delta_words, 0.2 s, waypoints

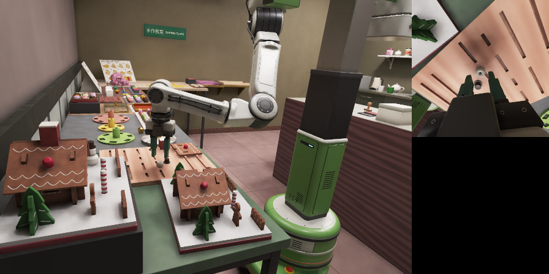R -139 350 852, 0 100 0, -100 0 8, 35. Base. Camera 404, 2 31 95, 100 -7 0

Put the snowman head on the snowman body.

R down 18 tipaway 0 B500500500
